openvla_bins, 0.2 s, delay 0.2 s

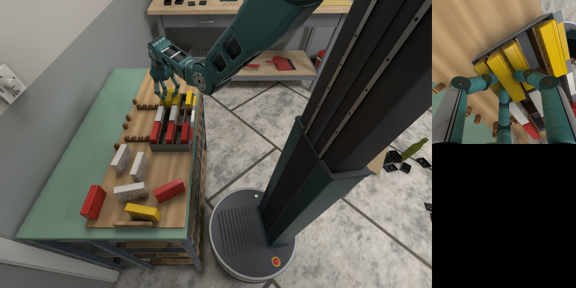R -220 -226 898, 3 64 77, 50 66 -57, 27, tips 0 -19 152, 22 13 153, -18 10 151. Base. Camera 1505, -1 -62 -78

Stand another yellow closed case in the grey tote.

128 128 128 128 128 128 49 128 126 128 133 130 129 126 128 128 128 128 128
